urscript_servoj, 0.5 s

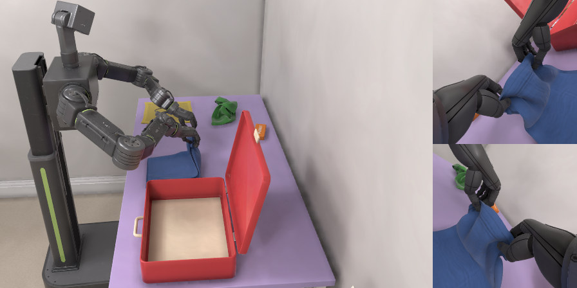R joints 68 51 -88 122 23 -55 66, 513 -99 128, 25 10 -96, 88 39 27, 0, tips 21 44 99, 15 55 106, 3 47 104, -11 45 102, -23 47 92. L joints 61 35 -80 117 20 -66 64, 517 13 129, 25 -11 -96, -88 39 -27, 0, tips 18 -45 99, 18 -54 107, 3 -42 102, -11 -43 102, -24 -45 92. Torso joints 690. Base. Camera 383 -1742 1097, 12 85 -51, 99 -14 0
servoj([1.1811, 0.8927, -1.5312, 2.1338, 0.3984, -0.9540, 1.1476]) # right
rq_move(255) # right
set_thumb([0.021, 0.044, 0.099]) # right
set_index([0.015, 0.055, 0.106]) # right
set_middle([0.003, 0.047, 0.104]) # right
set_ring([-0.011, 0.045, 0.102]) # right
set_little([-0.023, 0.047, 0.092]) # right
servoj([1.0641, 0.6073, -1.3921, 2.0350, 0.3500, -1.1483, 1.1123]) # left
rq_move(255) # left
set_thumb([0.018, -0.045, 0.099]) # left
set_index([0.018, -0.054, 0.107]) # left
set_middle([0.003, -0.042, 0.102]) # left
set_ring([-0.011, -0.043, 0.102]) # left
set_little([-0.024, -0.045, 0.092]) # left
set_torso([0.690])
set_base([0.000, 0.000, 0.0000])

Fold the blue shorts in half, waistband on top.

servoj([1.0473, 0.9964, -1.5535, 2.3644, 0.0837, -1.0241, 1.3155]) # right
set_thumb([0.018, 0.065, 0.085]) # right
set_index([0.017, 0.031, 0.097]) # right
set_middle([0.004, 0.039, 0.100]) # right
set_ring([-0.011, 0.044, 0.102]) # right
set_little([-0.023, 0.046, 0.092]) # right
servoj([0.9489, 0.6599, -1.4516, 2.2634, 0.0671, -1.2527, 1.2526]) # left
set_thumb([0.018, -0.065, 0.086]) # left
set_index([0.017, -0.028, 0.095]) # left
set_middle([0.004, -0.040, 0.101]) # left
set_ring([-0.011, -0.042, 0.102]) # left
